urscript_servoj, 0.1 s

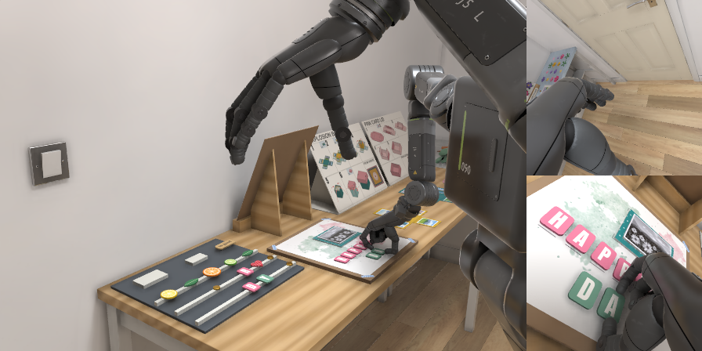R joints 36 101 -126 120 -41 -50 157, 75 -511 9, 0 1 -100, 78 -62 -1, 21, tips 17 22 107, 17 70 108, 6 45 62, -10 42 56, -22 42 51. L joints 95 59 -49 112 79 -107 46, 417 284 495, 0 0 -100, -100 0 0, 96, tips 15 12 123, 21 -106 124, 4 -106 125, -13 -107 122, -28 -104 102. Torso joints 384. Base. Camera 473 798 609, -4 -96 -27, -100 5 0
servoj([0.6253, 1.7573, -2.1996, 2.0860, -0.7137, -0.8745, 2.7429]) # right
rq_move(200) # right
set_thumb([0.017, 0.022, 0.107]) # right
set_index([0.017, 0.070, 0.108]) # right
set_middle([0.006, 0.045, 0.062]) # right
set_ring([-0.010, 0.042, 0.056]) # right
set_little([-0.022, 0.042, 0.051]) # right
servoj([1.6497, 1.0251, -0.8624, 1.9603, 1.3788, -1.8646, 0.8047]) # left
rq_move(0) # left
set_thumb([0.015, 0.012, 0.123]) # left
set_index([0.021, -0.106, 0.124]) # left
set_middle([0.004, -0.106, 0.125]) # left
set_ring([-0.013, -0.107, 0.122]) # left
set_little([-0.028, -0.104, 0.102]) # left
set_torso([0.384])
set_base([0.000, 0.000, 0.0000])

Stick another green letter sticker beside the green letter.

servoj([0.6242, 1.7496, -2.2030, 2.0822, -0.7136, -0.8808, 2.7455]) # right
rq_move(240) # right
set_thumb([0.017, 0.024, 0.106]) # right
set_index([0.018, 0.067, 0.107]) # right
set_middle([0.006, 0.044, 0.063]) # right
set_ring([-0.011, 0.042, 0.056]) # right
